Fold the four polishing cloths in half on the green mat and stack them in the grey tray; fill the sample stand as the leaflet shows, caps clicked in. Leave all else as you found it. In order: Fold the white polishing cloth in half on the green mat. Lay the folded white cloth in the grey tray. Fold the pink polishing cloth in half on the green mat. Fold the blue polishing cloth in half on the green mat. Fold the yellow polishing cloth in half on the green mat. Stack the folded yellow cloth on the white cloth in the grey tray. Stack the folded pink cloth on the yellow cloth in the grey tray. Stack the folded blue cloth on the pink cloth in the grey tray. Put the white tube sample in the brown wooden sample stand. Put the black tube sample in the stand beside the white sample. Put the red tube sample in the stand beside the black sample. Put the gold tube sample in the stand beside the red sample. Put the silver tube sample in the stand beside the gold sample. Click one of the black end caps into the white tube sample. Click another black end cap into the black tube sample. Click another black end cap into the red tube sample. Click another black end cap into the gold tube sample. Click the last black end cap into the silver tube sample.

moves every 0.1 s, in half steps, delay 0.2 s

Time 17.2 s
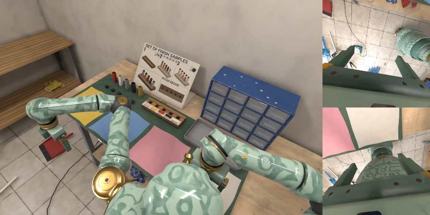C546 R539663315501600500580500440110e604616284 L393686366499600500580501440110e462647388

hold
B497502500
B489508500
B481514500
B476517500
R493498497 B478516500
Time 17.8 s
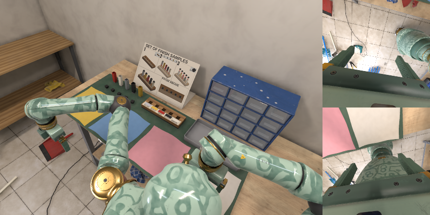C546 R535663314500600500580500440110e599616283 L389686365499600500580501439110e457647386

R502500499 L502498499 B485511500
hold
hold
hold
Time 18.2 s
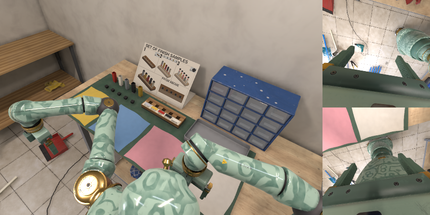C546 R526663312501600500580499440110e591616280 L380686362500600500580500440110e449647384

hold
hold
hold
hold
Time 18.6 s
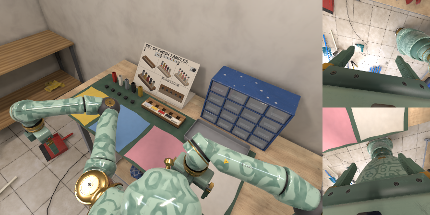C546 R527663312501600500580500440110e591616280 L381686362499600500580500440110e449647384

R528522492500500500489
R554542485500500500478
R571554482
R571554482500500500489
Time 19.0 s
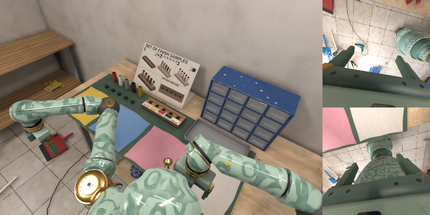C546 R532667310501600500580500440088e597619278 L381686362499600500580500440110e449647384

R567554483
R567552483500502500489
R568552484
R569554483500500500489
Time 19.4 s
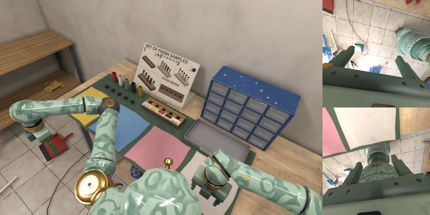C546 R546678307500600500580500439066e608627269 L381686362499600500580500440110e449647384

R568554482
R564550482
R540530489
R514510496
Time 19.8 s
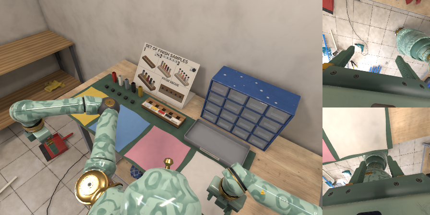C546 R560689303499600500580501439055e617635258 L381686362499600500580500440110e449647384

hold
hold
hold
hold
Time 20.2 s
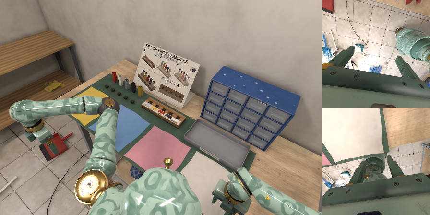C546 R562691303500600500580500439055e618636256 L381686362499600500580500440110e449647384

hold
L500498496497502499500
L502496487496504500500
L503494477493506500500e496506500
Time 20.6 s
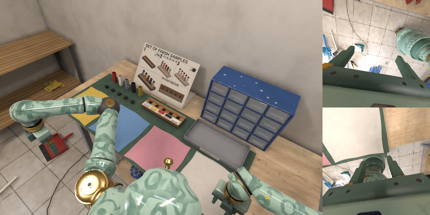C546 R562691303500600500580500439055e618636257 L381686362499600499579500439110e449646384

L503492467489508497500e492514502
L504490460485510498500e489516502
L507486454481512495500e492514502
L513480448480514494500e489516502
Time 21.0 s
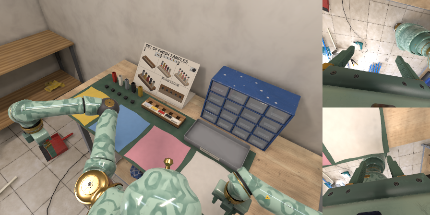C546 R562691303500600500580500439055e618636257 L382685356500600492576495435110e448648384

L516476441476516491500e487518501
L519472435475516490500e484520500
L525466433473516486500e484522500
L533460431473516483500e482528502
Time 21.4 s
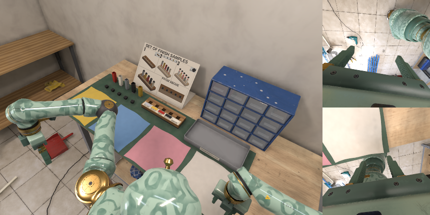C546 R562691303500600500580500439055e618636257 L385680344504597476568480429110e446652385

R502500499 L540454431474516481500e478526499
L546448434474516476500e478528499
L554444439474514473500e477528497
L562440444475510471500e475530497
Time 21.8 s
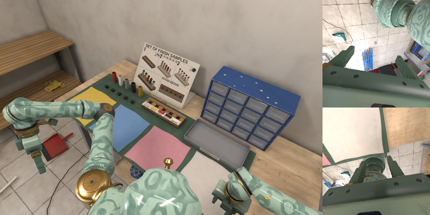C546 R562691303500600500580500439055e618636256 L393671330512590457555458428110e442657385

L571438452478506469500e471530494
L578438462484504466500e471530494
L587438473488502465500e469528491
L598434484487498468500e468536489
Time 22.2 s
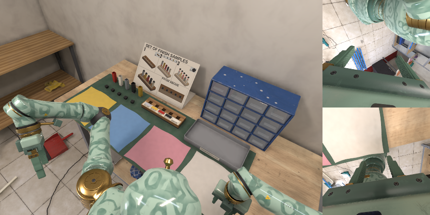C546 R562691303500600500580500439055e618636256 L408658321527578444539438432110e437663384

L611428498483496475500e466548486
L619430511471494492500e465560481
L621442525459492509500e468570478
L627460535451490520500e471572476
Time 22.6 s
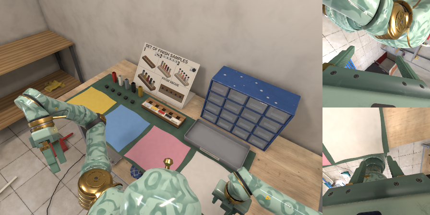C546 R562691303500600500580500439055e618636256 L430644320538565435530424442110e430673381

L637480540454490524500e486558481
L636494534470494523500e515526498
L624502518488496519500e542494514
L614504503503496517500e554474523
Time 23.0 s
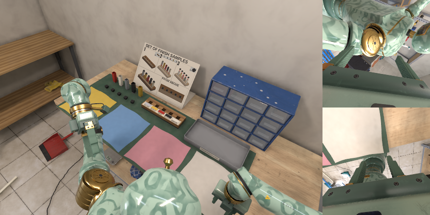C546 R562691303500600500580500439055e618636256 L457640327532550420546418467110e428683378

L611510493509496515500e559464523
L608518488515498517500e557458521
L603526484518498517500e553454517
L598532480519496516500e551452514
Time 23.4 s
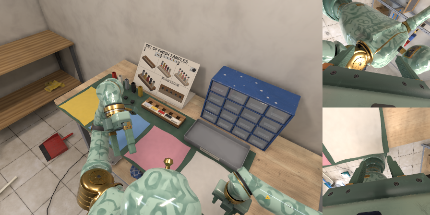C546 R562691303500600500580500439055e618636256 L480642327526558423556426463110e440676383

L591540477522494517500e548450510
L585546478525494518500e547450508
L577552481528494516500e543446504
L571558485529494513500e538446500
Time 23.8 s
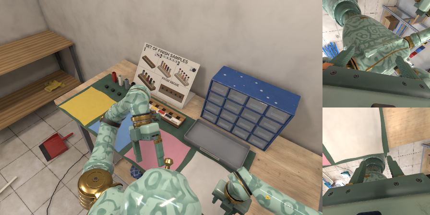C546 R562691303500600500580500439055e618636256 L499651323519572434565440453110e451666385

L563560487529494513500e534446498
L553562495531494512500e533448496
L547562500531494512500e529446494
L539562506531494512500e526452493
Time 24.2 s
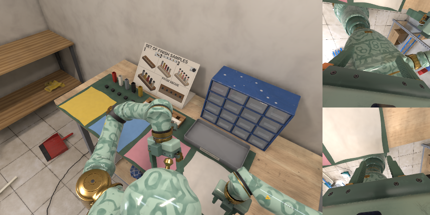C546 R562691303500600500580500439055e618636256 L512664321513586451572458445110e458656385

L533558512531496509500e524450490
L527556517530496507500e520456490
L521550520528496507500e519458489
L515546524526496508500e516460488
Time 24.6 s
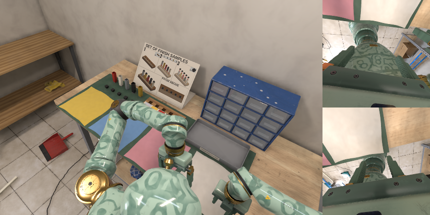C546 R562691303500600500580500439055e618636256 L520678324506596473576478439110e463646383

L511540526525496506500e511468491
L508534525522496505500e508468490
L505530523519498505500e507470493
L505526523517498504500e506480494
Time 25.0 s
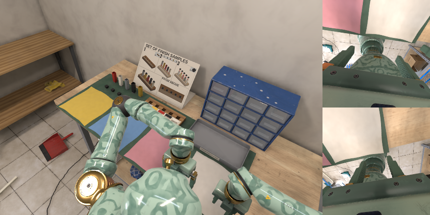C546 R563691303500600500580500439055e618636256 L522685328503599488578490438110e466639381

L504520521513498502500e505484492
L500514516510498501500e503486493
L499510510508500502500e504488495
L500504507506500501500
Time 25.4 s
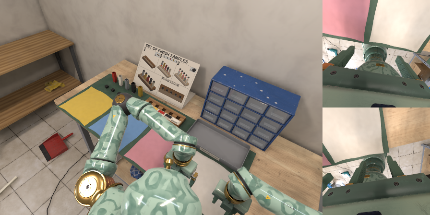C546 R563691303500600500580500439055e618636256 L523690333500600497579498439110e467635380

hold
hold
L499500498
hold
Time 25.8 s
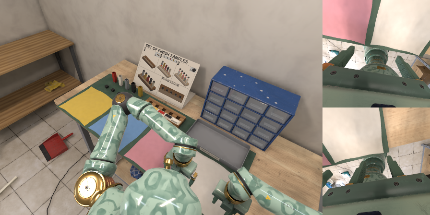C546 R562691303500600500580500439055e618636256 L523691334500600500579500439110e467634379

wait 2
R497506499500502500489 L499506498500500500460
R497516499 L501516497500500500460
R496532498 L501532494500500500460
R495546496 L501544494502500499474
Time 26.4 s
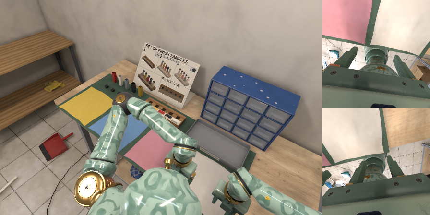C546 R562692303500600500579500439044e618637257 L523692333500600500579500439069e468635379

R494558494 L500558493
R495564496501500497500 L502564492
R495568496 L502568492
R493568497 L502568492
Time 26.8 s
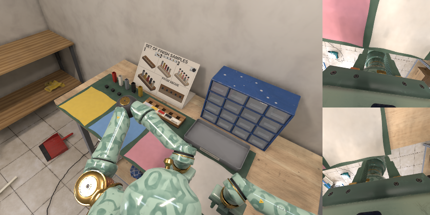C546 R561704302500600500579500439044e619643259 L523704332500600501579500439043e471642381

R492562495 L501562490
R494552494 L502552492
R495536496 L501536494
R498524497 L500524496
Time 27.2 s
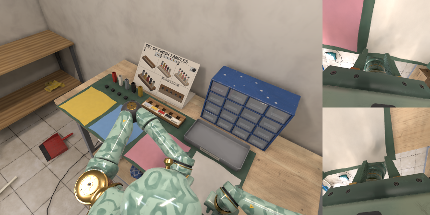C546 R560717302500600500579500439044e619650262 L524717331500600501579501439043e475649381

L499510498
R500502500
hold
hold
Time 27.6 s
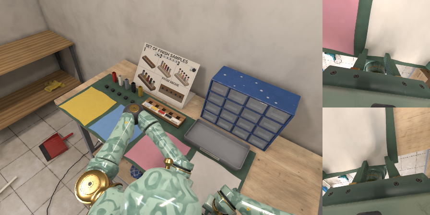C546 R560720301500600500579500439044e619652263 L524720330500600501579500439043e475651381

hold
R499502498 L500502500
R499504498 L500504500
R499504498 L499504498
R500504500 L499504498
R500504500 L499504498
R500506500500500500495 L500504500500498500496
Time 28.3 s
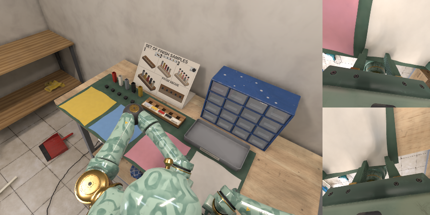C546 R560721301500600500579500439044e619652263 L524721330500600501579500439043e475652381

R498506501 L502504499
R497504502500500500490 L503506498500500500492
R497504502 L503504498
R497504502500500500495 L503504498500500500495
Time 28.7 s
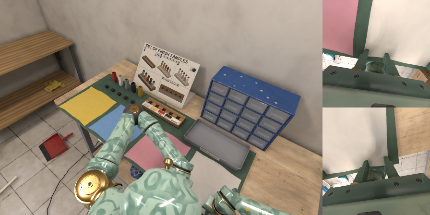C546 R559721302500600501579500439034e619653263 L524721330500600501580500439034e476652381

R495504503 L505504497
R495504503500500500495 L504504495499500498494
R495504503 L506504494
R495504503500500500495 L504504495500500500496
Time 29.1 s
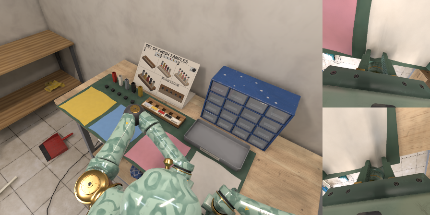C546 R559721302500600501579500439024e619653264 L524721330500600501579500439024e476652381

R495504503 L506502494
R497504502500500500495 L505502497500500500494
R495504503 L505504497
R495502503500500500496 L505504497499500498496
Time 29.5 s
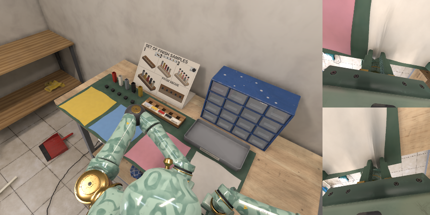C546 R558721303501600500579500439014e618653265 L525721329500600501580501439014e478652380

R495504503
R495504503500500500497 L505504497500500500497
R495504503
R495504503498500501495 L504504495500502500495
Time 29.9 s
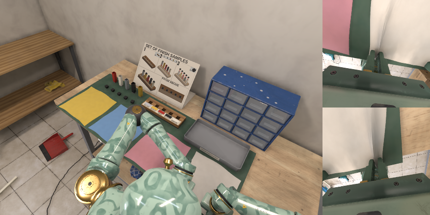C546 R558721303501600500579500439005e618653266 L526721328500600501580500439005e479652380

L504504495499502498500
R495504503 L505504497
hold
hold
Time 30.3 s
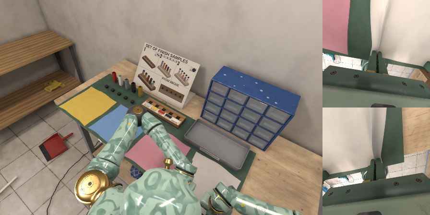C546 R557721304501600499579499438002e617653267 L526721328500600501579500439002e479652380

hold
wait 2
R500488504502498503500 L504488502
R504474507 L508474505497500499500
R508464509 L508464509
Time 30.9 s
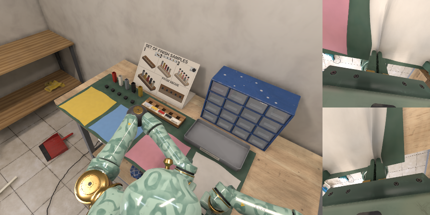C546 R557720304500600500579500439002e617652267 L527721328500600500579500439002e479652380

R509464511 L509464511498500501500
R511464514498500501500 L511466514
R513466518 L512466516498500501500
R514466519498500504500 L514466519497500502500
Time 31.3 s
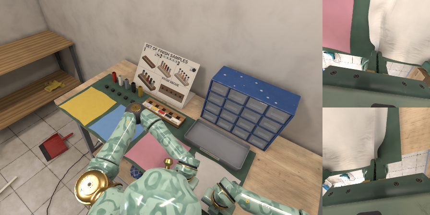C546 R559713307499600500579501439002e618648265 L529713330500600499579500439002e478647380

R515468521 L515468521
R518470522497500502500 L516472523497500502500
R519474523497500502500 L519474523497500502500
R520476525497500502500 L521474527498500504500
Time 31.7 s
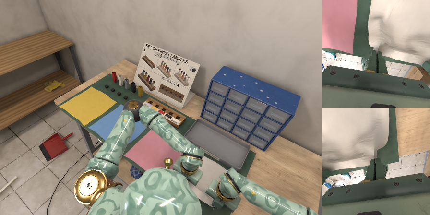C546 R562706311497600498579501439002e618644264 L532707335498600497579499439002e476644379

R521476527497500502500 L521476527498500504500
R525478529497500502500 L522480529497500502500
R523482530495500503500 L523484530495500503500
R524486532495500503500 L524486532495500503500
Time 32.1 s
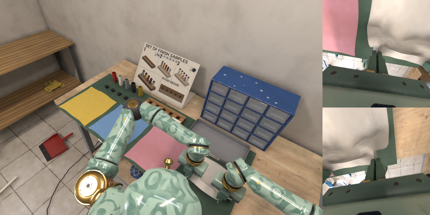C546 R567701317495600495579501439002e617642265 L537702341496600494579500439002e477641379

R524488532495500503500 L526488531495500503500
R527490533498500504500 L524490532497500502500
R527494533498500504500 L524494532498500504500
R524498532495500503500 L525496534496500505500
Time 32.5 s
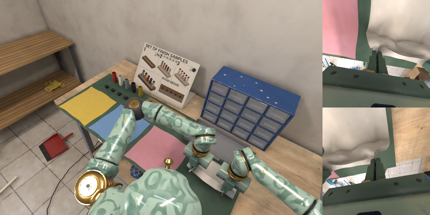C546 R572699324492599492579501439002e615640267 L542700347494599490579499439002e479640378

R524500532495500503500 L527500533495500503500
R525504534495500503500 L527504533495500503500
R525506534497500502500 L524506532497500502500
R524510532497500502500 L524508532497500502500
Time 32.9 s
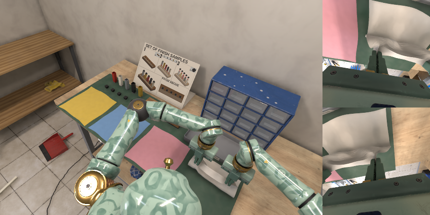C546 R578699331490599488579501439002e613640271 L548700354490599487579499439002e483640376

R523510530497500502500 L523512530497500502500
R522514529497500502500 L524516528495500503500
R524518528497500502500 L524518528495500503500
R521520527498500504500 L521520527
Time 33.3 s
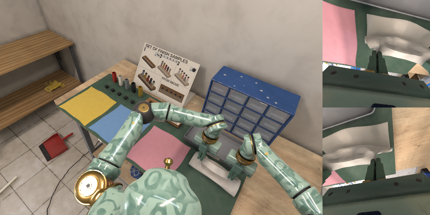C546 R583701337488598485579501439002e610642276 L553702361488598483579499439002e488642374

R520522525498500504500 L520520525498500501500
R516524523 L517524525499500503500
R515524521498500501500 L517524520498500504500
R510516513 L509516511498500501500
